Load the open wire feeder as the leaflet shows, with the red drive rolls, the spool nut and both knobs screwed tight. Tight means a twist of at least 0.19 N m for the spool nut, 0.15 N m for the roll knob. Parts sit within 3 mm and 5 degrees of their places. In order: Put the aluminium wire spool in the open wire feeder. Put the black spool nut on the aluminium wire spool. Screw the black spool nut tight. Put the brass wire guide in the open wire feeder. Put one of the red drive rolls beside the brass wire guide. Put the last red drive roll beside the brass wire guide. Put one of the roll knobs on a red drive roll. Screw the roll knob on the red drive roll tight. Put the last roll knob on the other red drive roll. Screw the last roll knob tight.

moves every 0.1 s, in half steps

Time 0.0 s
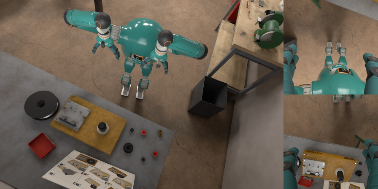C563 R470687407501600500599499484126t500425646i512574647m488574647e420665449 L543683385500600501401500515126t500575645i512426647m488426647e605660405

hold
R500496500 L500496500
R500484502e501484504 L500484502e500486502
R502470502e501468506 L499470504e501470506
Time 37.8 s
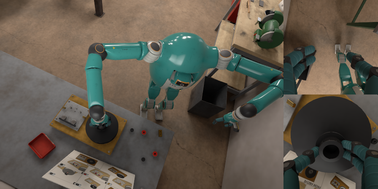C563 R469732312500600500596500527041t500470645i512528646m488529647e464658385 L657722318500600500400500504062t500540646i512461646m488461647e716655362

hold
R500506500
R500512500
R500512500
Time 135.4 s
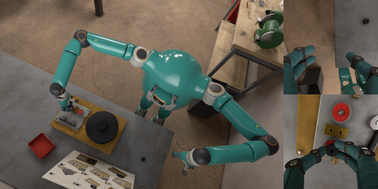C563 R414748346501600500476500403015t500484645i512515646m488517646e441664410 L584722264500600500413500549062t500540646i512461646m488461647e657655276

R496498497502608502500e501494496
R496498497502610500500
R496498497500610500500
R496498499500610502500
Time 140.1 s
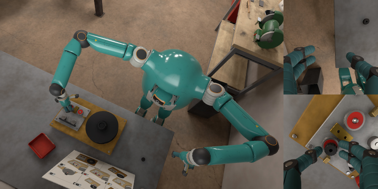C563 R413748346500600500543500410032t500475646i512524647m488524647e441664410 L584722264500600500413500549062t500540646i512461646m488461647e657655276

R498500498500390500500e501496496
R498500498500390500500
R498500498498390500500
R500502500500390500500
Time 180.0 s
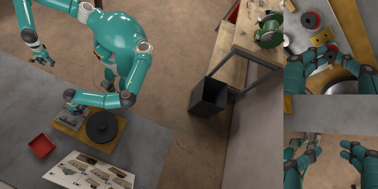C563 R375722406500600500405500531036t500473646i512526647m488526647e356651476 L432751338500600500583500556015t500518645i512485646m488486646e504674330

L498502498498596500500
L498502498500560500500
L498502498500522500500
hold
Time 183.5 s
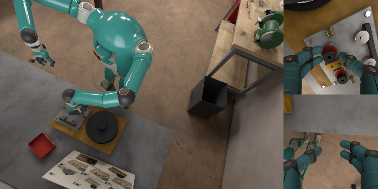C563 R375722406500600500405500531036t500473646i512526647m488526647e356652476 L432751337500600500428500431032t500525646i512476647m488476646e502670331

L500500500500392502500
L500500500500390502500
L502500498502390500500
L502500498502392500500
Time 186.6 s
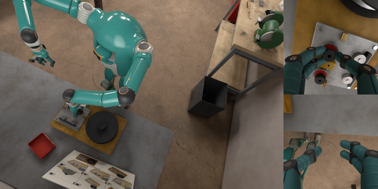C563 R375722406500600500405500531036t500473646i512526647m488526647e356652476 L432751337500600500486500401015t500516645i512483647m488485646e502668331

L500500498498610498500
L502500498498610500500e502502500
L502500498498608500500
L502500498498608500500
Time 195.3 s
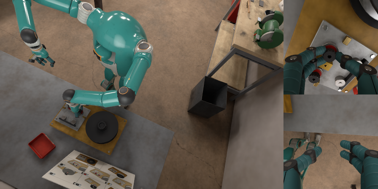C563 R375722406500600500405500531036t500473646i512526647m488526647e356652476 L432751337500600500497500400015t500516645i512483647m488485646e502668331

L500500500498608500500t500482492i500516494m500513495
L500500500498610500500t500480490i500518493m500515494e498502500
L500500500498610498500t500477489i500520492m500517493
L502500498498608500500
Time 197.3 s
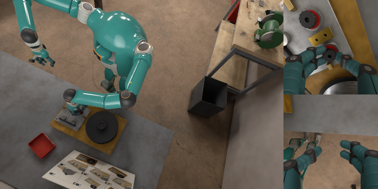C563 R375722406500600500405500531036t500473646i512526647m488526647e356652476 L433751338500600500582500557015t500516645i512483647m488485646e504675330

L498500498500608500500
L498498498500584500500e500496500
L498498500500540500500
L498500500500510500500t500480491i500518493m500514495
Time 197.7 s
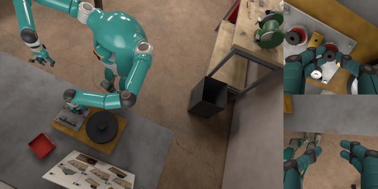C563 R375722406500600500405500531036t500473646i512526647m488526647e356652476 L433751337500600500600500502015t500516645i512483647m488485646e504675330

Lt500483493i500515494m500511496
Lt500481491i500517493m500513495
Lt500490496i500509497m500507498
Lt500499500i500501500m500501500
Lt500501500i500498500m500499500
L500500500t500502500i500497500m500497500
Lt500503499i500496499m500496499
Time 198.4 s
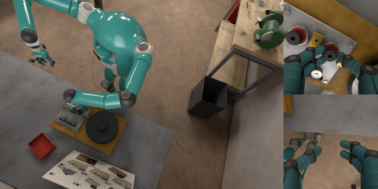C563 R375722406500600500405500531036t500473646i512526647m488526647e356652476 L432751337500600500600500502021t500520646i512481647m488483646e504675330

Lt500505500i500494500m500493500
Lt500505500i500496500m500494500
hold
hold
hold
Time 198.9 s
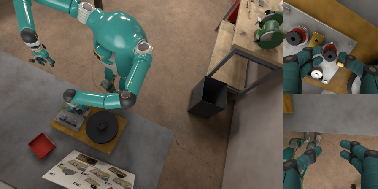C563 R375722406500600500405500531036t500473646i512526647m488526647e356652476 L432751337500600500600500502031t500525645i512476647m488477646e504675330

L500500500500476500500
L500500502500432500500
L500500502500402500500
L500500502500392502500
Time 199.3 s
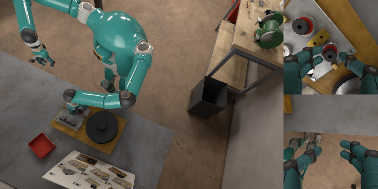C563 R375722406500600500405500531036t500473646i512526647m488526647e356652476 L432751338500600500593500536031t500525645i512476647m488476646e504675330

L500500502500390502500
L500500500502392500500e498492502
L498500500502392500500
L498498502500392500500
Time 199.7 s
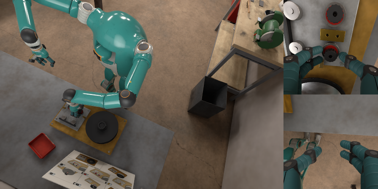C563 R375722406500600500405500531036t500473646i512526647m488526647e356651476 L432751338500600500526500596032t500525645i512476647m488476646e503673330

L498500502500392500500
L498500500500392502500
L498500498500392502500e500492502
L498500498502390502500
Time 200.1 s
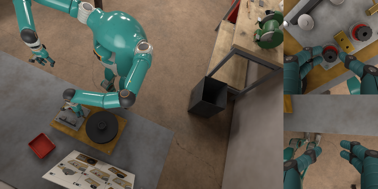C563 R375722406500600500405500531036t500473646i512526647m488526647e356651476 L432751338500600499447501585032t500525645i512476647m488476646e503673331

L498500500502390500500
L500502500502390500500
L500500500500392500500
L500500498500392500500e498488502
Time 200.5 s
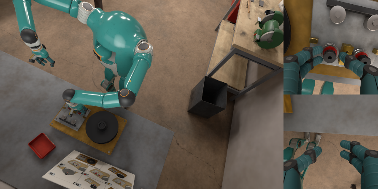C563 R375722406500600500405500531036t500473646i512526647m488526647e356651476 L432751338500600500402500518032t500525645i512476647m488476646e503672331

L500500498500390500500
L500498498500390502500
L500500500502392502500
L502500500502390500500
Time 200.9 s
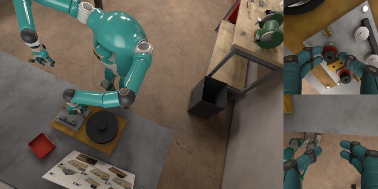C563 R375722406500600500405500531036t500473646i512526647m488526647e356651476 L432751337500600500421499439032t500525645i512476647m488476646e502670331

L502500498502390500500
L500500498500392500500e498488502
L502500500500392500500
L500500500502390500500
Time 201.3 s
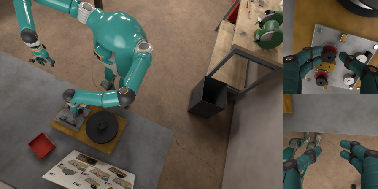C563 R375722406500600500405500531036t500473646i512526647m488526647e356652476 L432751337500600500492500400032t500525645i512476647m488476646e502668331

L500500500502390502500
L502500500500392500500
L502500500500392500500e497484504
L502500502502392500500
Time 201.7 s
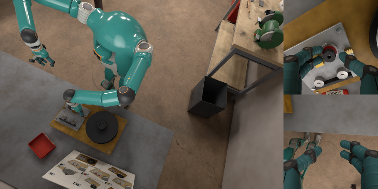C563 R375722406500600500405500531036t500473646i512526647m488526647e356652476 L432751337500600499568499427032t500525645i512476647m488476646e502667332

L500498502502416500500
L500500500500460500500
hold
hold
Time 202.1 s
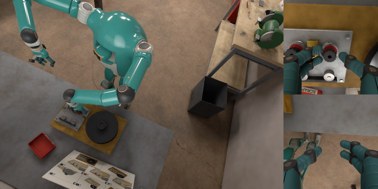C563 R375722406500600500405500531036t500473646i512526647m488526647e356652476 L432751337500600500591500458032t500525645i512476647m488476646e501666332

L500500500500500500500t500496500i500504500m500503500
Lt500495500i500505500m500504500
Lt500495500i500505500
Lt500495500i500505500m500504500
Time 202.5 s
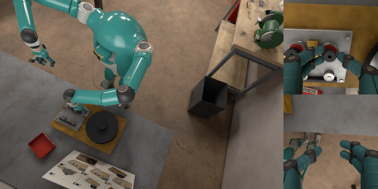C563 R375722406500600500405500531036t500473646i512526647m488526647e356652476 L432751337500600500591500459022t500520645i512481647m488480646e501666332

Lt500495500i500505500m500504500
Lt500499500i500501500m500504500
Lt500501500m500504501
Lt500494498i500505498m500502499
Lt500484494i500512496m500509497
Lt500481492i500515495m500511495
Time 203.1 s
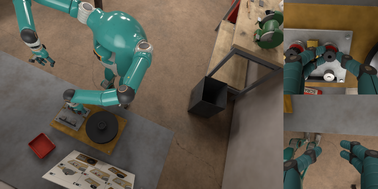C563 R375722406500600500405500531036t500473646i512526647m488526647e356652476 L432751337500600500591500459017t500517645i512483647m488484646e501666332

L500500500500508500500
L500498500500546500500i500515495m500512496
L500498500500586500500t500483493
L498500500498604500500
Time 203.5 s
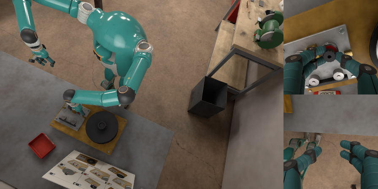C563 R375722406500600500405500531036t500473646i512526647m488526647e356652476 L432751337500600500564500424016t500516645i512483647m488484646e502667332

L498500500498608500500t500482492i500516494m500512495
L500498500498610500500t500481491i500517493m500513494
L500500500498610498500t500478490i500519493m500515494
L500500500498610498500t500477489i500520492m500516493e498502500
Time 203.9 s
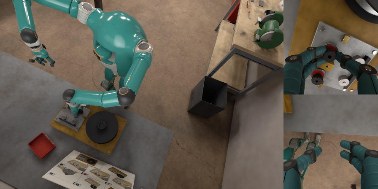C563 R375722406500600500405500531036t500473646i512526647m488526647e356652476 L432751337500600500486500401015t500516645i512483647m488485646e502669331

L500498500500608500500
L500498500500610500500
L502500500498608500500
L502500500498608500500
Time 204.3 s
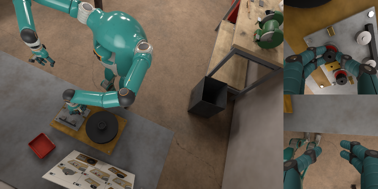C563 R375722406500600500405500531036t500473646i512526647m488526647e356652476 L431751338500600500417500444015t500516645i512483646m488485646e502670331

L502498500498610498500
L502498498498608500500e500500502
L502500498498610500500
L502500498498610500500
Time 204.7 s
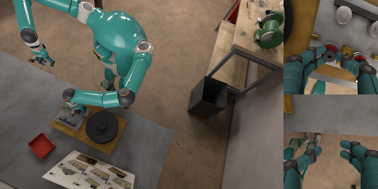C563 R375722406500600500405500531036t500473646i512526647m488526647e356651477 L432751338500600500403500523015t500516645i512484646m488485646e502671331

L502498498500608500500
L502498498500610500500
L502500498498610500500
L500498498498608500500
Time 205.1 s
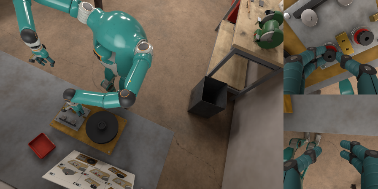C563 R375722406500600500405500531036t500473646i512526647m488526647e356651476 L432751338500600500452500588015t500516645i512483646m488485646e503673331

L501498496498608500500e500498498
L501498496498610500500
L501498496500610500500
L501498496500608500500
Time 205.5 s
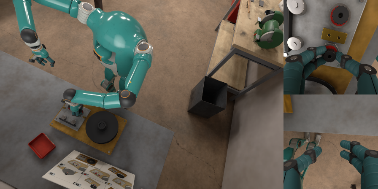C563 R375722406500600500405500531036t500473646i512526647m488526647e356652476 L432751338500600500533500595015t500516645i512484646m488485646e504674330

L501498496498608500500
L500498498498608500500
L498498498500608500500
L498500498500610500500e500498502
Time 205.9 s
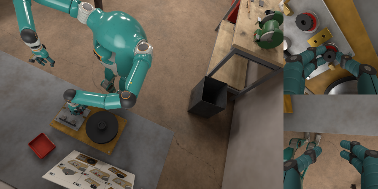C563 R375722406500600500405500531036t500473646i512526647m488526647e356652476 L433752338500600500592500540015t500516645i512483647m488485646e504675330

L498498498498602500500
L498498500498564500500
hold
L500498500500504500500
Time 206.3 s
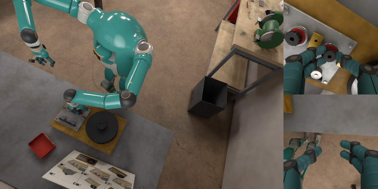C563 R375722406500600500405500531036t500473646i512526647m488526647e356651476 L433751338500600500600500502015t500516645i512483647m488485646e504675330

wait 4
Lt500488495i500510496m500508497
Lt500501500i500501500m500501500
Lt500501500i500499500m500499500
Lt500502500i500498500m500498500
L500500500t500503500i500496500m500496500
Lt500506500i500494500m500494500
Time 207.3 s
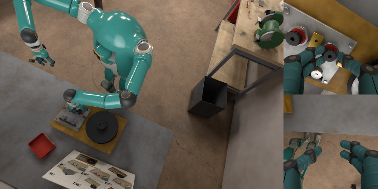C563 R375722406500600500405500531036t500473646i512526647m488526647e356651476 L432751338500600500600500502022t500520646i512480647m488482646e504675330

Lm500493500
Li500497500m500496500
hold
hold
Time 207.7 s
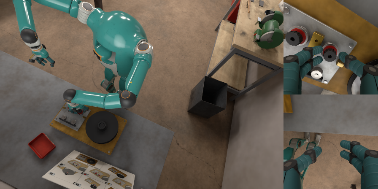C563 R375722406500600500405500531036t500473646i512526647m488526647e356651476 L432751338500600500600500502032t500525646i512476647m488476646e504675330

L500500500500474500500
L500500502500430500500
L500500502502400500500i500500499
L500500502502392500500
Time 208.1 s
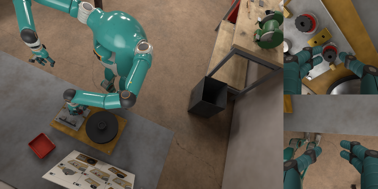C563 R375722406500600500405500531036t500473646i512526647m488526647e356651476 L432751338500600500584500555032t500525646i512476646m488476646e504675330

L500500500500392500500e498492500
L498500502500392500500
L498500502500390502500i500500501
L498498500500390502500
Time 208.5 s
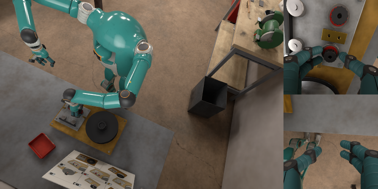C563 R375722406500600500405500531036t500473646i512526647m488526647e356652476 L432751338500600499516501599032t500525646i512476646m488476646e503674330

L500500500502390500500
L498500500502390500500e496492501
L498500500500390500500
L498500500500390502500
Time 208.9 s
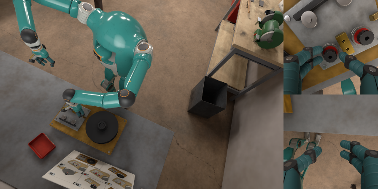C563 R375722406500600500405500531036t500473646i512526647m488526647e356652476 L432751338500600500437500578032t500525646i512476647m488476646e503673330

L500500500500390502500
L500500498502390500500
L498500498502390500500e495492503
L498500498500392500500
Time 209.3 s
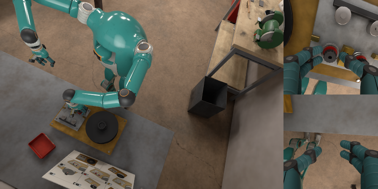C563 R375722406500600500405500531036t500473646i512526647m488526647e356652476 L432751338500600500400500505032t500525646i512476647m488476646e503672331

L500500500500392500500
L502502500502390500500
L500500498500414500500
L500500498500460500500
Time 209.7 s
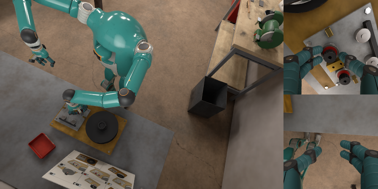C563 R375722406500600500405500531036t500473646i512526647m488526647e356652476 L432751337500600500419500441032t500525646i512476647m488476646e502671331

hold
hold
L500500500500500500500
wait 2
Lt500495500i500506500m500504500
hold
Lt500495500i500506500m500504501
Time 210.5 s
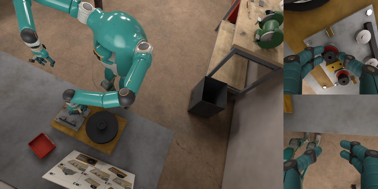C563 R375722406500600500405500531036t500473646i512526647m488526647e356652476 L432751337500600500420500440025t500521646i512480647m488479646e502671331

Lt500495500i500506499m500504500
Lt500495500i500506500m500505500
Lt500500499i500501500m500505500
Lt500495498i500504498m500504499
Lt500485494i500511495m500510496
Lt500478490i500516493m500515493
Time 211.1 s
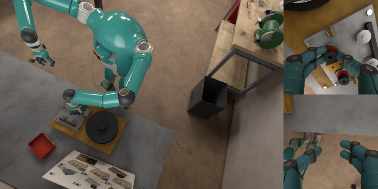C563 R375722406500600500405500531036t500473646i512526647m488526647e356652476 L432751337500600500420500440017t500518645i512485646m488483647e502671331

Lt500482492i500513495m500512495
L500498502500524500500t500483493
L500498502500564500500
L500498502500594500500m500513495e500500500
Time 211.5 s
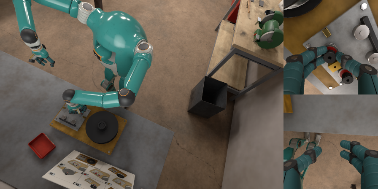C563 R375722406500600500405500531036t500473646i512526647m488526647e356652476 L432752337500600500408500460016t500517645i512485646m488483646e502672331

L500498502498602500500t500481492i500514495m500514495
L499498504498604500500t500478490i500516494m500516494
L502498502500602500500t500477489i500517493m500517493
L502500502500602500500m500518493
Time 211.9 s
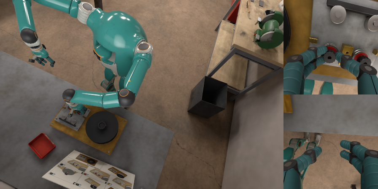C563 R375722406500600500405500531036t500473646i512526647m488526647e356652476 L431752338500600500406500535015t500516645i512485646m488483646e503672331

L504500503498604500500
L504498503498604498500
L504498501500602498500e500498500
L504500501500596500500
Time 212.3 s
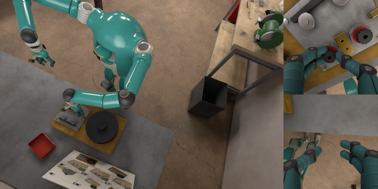C563 R375722406500600500405500531036t500473646i512526647m488526647e356652476 L432752338500600500459500591015t500517645i512485646m488483646e503673331

L504498499500588500500
L502498498500582500500
L500500498498578500500i500520492m500516494
L500498498498578500500
